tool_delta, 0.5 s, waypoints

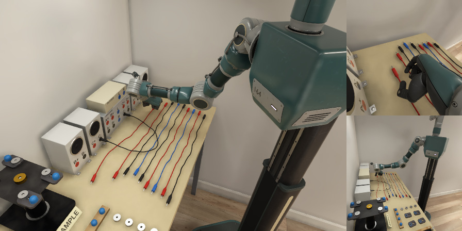R -87 731 1052, -16 92 37, 95 4 31, 12, tips 17 28 106, 17 66 108, 7 44 74, -10 40 65, -22 39 59. Base. Camera 776, 3 60 80, 100 -4 0

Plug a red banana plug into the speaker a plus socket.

R521522534490500514501t500500500i500500500m500500499r500500501l500500500 B500500500
